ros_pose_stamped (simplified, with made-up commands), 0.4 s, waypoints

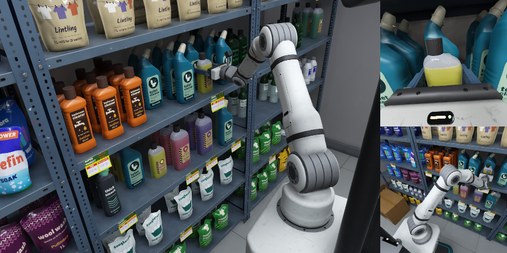R 697 -417 469, 99 -14 0, -14 -99 0, 83. Base. Camera -80 721 921, 54 -69 -49, -81 -58 -6
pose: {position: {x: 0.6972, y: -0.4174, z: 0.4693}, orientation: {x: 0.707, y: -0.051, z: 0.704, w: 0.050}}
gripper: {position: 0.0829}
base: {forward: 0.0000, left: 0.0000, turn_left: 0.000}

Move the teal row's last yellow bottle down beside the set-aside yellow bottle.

pose: {position: {x: 0.6971, y: -0.4180, z: 0.4809}, orientation: {x: 0.707, y: -0.051, z: 0.704, w: 0.050}}
gripper: {position: 0.0730}
base: {forward: 0.0001, left: 0.0000, turn_left: 0.000}
